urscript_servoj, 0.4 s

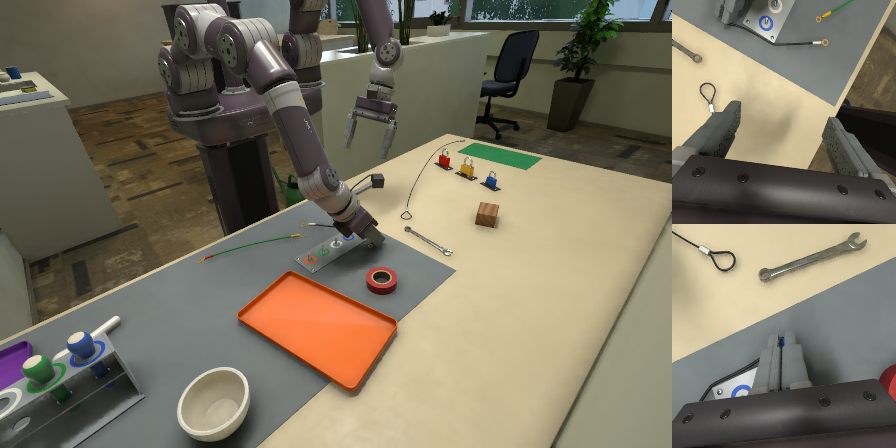R joints 0 60 27 65 -109 -36 -133, 561 -68 821, 20 55 -81, 94 -34 1, 6. L joints -7 22 29 99 40 36 78, 419 62 968, -4 -37 -93, -96 -24 14, 94. Torso joints 751. Camera 954 -573 1282, -60 58 -55, 72 69 -6
servoj([0.0041, 1.0492, 0.4712, 1.1416, -1.9103, -0.6225, -2.3212]) # right
rq_move(240) # right
servoj([-0.1173, 0.3875, 0.5062, 1.7325, 0.6914, 0.6276, 1.3685]) # left
rq_move(0) # left
set_torso([0.751])

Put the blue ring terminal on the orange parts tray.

servoj([0.0033, 1.0265, 0.4719, 1.1592, -1.9154, -0.6237, -2.3147]) # right
rq_move(254) # right
